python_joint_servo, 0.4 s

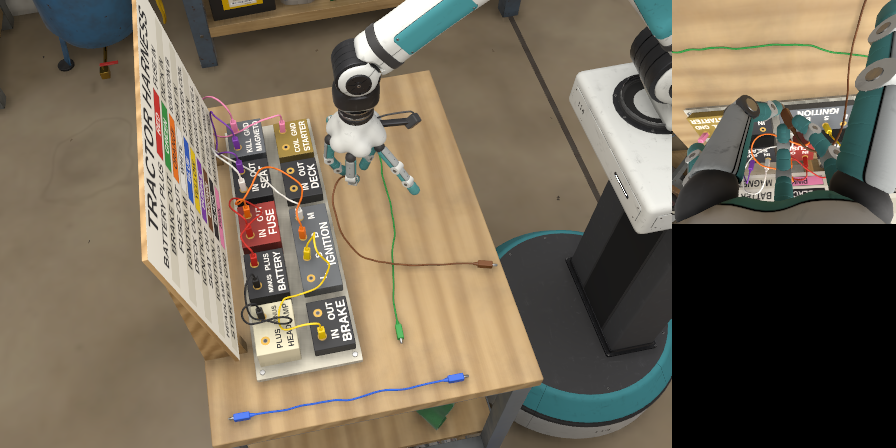R joints 3 27 102 1 50 -35, 599 -29 151, 2 1 -100, 86 52 2, 20, tips 0 -18 147, 113 -36 129, 11 14 147, -11 14 147, -113 -37 129. Torso joints 745. Base. Camera 731 747 1171, -6 -55 -84, -98 18 -5
arm.servo_j([0.060, 0.471, 1.783, 0.015, 0.865, -0.612])
arm.gripper.move(0.020)
arm.move_thumb(0.000, -0.018, 0.147)
arm.move_index(0.113, -0.036, 0.129)
arm.move_middle(0.011, 0.014, 0.147)
arm.move_ring(-0.011, 0.014, 0.147)
arm.move_little(-0.113, -0.037, 0.129)
torso.move(0.745)
base.move(0.000, 0.000, 0.000)

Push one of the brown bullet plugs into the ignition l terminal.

arm.servo_j([-0.055, 0.474, 1.765, 0.086, 0.703, -0.316])
arm.gripper.move(0.005)
arm.move_middle(-0.002, 0.013, 0.143)
arm.move_ring(0.002, 0.013, 0.143)
arm.move_little(-0.113, -0.036, 0.129)
